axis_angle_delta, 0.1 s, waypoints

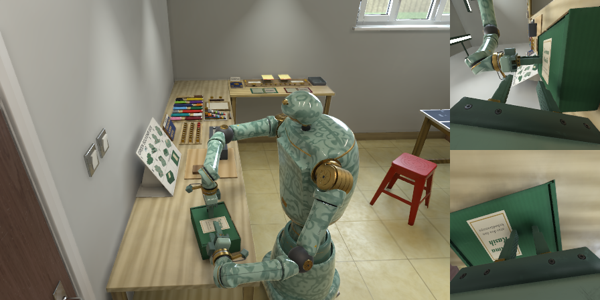R 524 36 89, 0 -2 -100, 2 -100 2, 30. L 534 191 136, 1 -100 -1, 29 1 -96, 50. Base. Camera 680 1026 990, -19 -84 -50, -98 22 0

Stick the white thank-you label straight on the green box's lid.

right position: 2.9 0.1 1.3; rotation: -0.92 0.35 0.16 0.2
left position: 0.0 0.0 0.0; rotation: -0.33 0.07 0.94 0.4
base: 0.0 0.0 0.0
